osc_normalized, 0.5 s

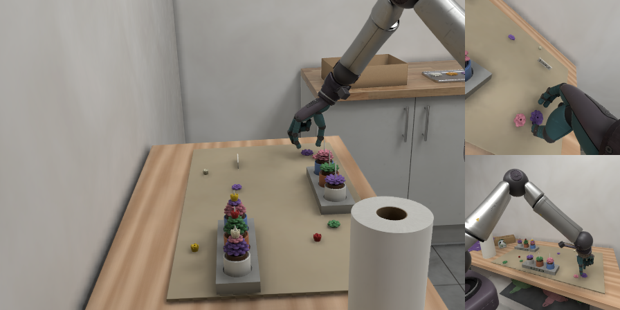R 514 -300 51, 0 0 -100, 100 6 0, 44, tips 15 17 124, 24 75 126, 7 76 125, -10 40 66, -21 39 59. Base. Camera 623 1150 575, 8 -93 -36, -100 -6 -5

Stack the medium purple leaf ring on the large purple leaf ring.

[0.007, -0.020, -0.038, 0.001, 0.001, 0.007, 0.05, 0.000, 0.000, 0.000, 0.000, 0.000, 0.000, 0.000, 0.000, 0.000, 0.000, 0.000, 0.000, 0.000, 0.000, 0.000, 0.000, 0.000, 0.000]
